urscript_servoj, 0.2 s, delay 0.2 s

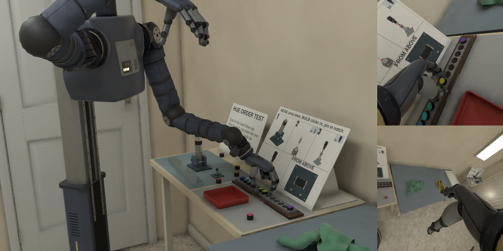R joints 115 67 -72 118 -91 98 -130, 449 -285 604, 0 0 -100, 100 0 0, 96, tips 15 -12 123, 21 106 124, 4 106 125, -13 107 122, -28 104 102. L joints 10 13 -27 84 -10 -57 44, 539 170 32, 4 1 -100, -98 -18 -4, 33, tips 15 -23 125, 24 -71 125, 7 -70 125, -10 -41 65, -22 -40 58. Torso joints 921. Base. Camera 944 -1421 705, -38 89 -25, 92 39 -4
servoj([2.0015, 1.1724, -1.2606, 2.0583, -1.5921, 1.7084, -2.2699]) # right
rq_move(0) # right
set_thumb([0.015, -0.012, 0.123]) # right
set_index([0.021, 0.106, 0.124]) # right
set_middle([0.004, 0.106, 0.125]) # right
set_ring([-0.013, 0.107, 0.122]) # right
set_little([-0.028, 0.104, 0.102]) # right
servoj([0.1743, 0.2291, -0.4781, 1.4714, -0.1718, -0.9897, 0.7675]) # left
rq_move(169) # left
set_thumb([0.015, -0.023, 0.125]) # left
set_index([0.024, -0.071, 0.125]) # left
set_middle([0.007, -0.070, 0.125]) # left
set_ring([-0.010, -0.041, 0.065]) # left
set_little([-0.022, -0.040, 0.058]) # left
set_torso([0.921])
set_base([0.000, 0.000, 0.0000])

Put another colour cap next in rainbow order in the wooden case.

servoj([2.0033, 1.1704, -1.2599, 2.0610, -1.5911, 1.7106, -2.2658]) # right
servoj([0.1284, 0.3278, -0.4619, 1.6663, -0.0563, -1.0763, 0.6718]) # left
set_middle([0.006, -0.070, 0.125]) # left
set_ring([-0.010, -0.040, 0.066]) # left
set_little([-0.022, -0.040, 0.059]) # left
set_base([0.000, 0.000, 0.0003])
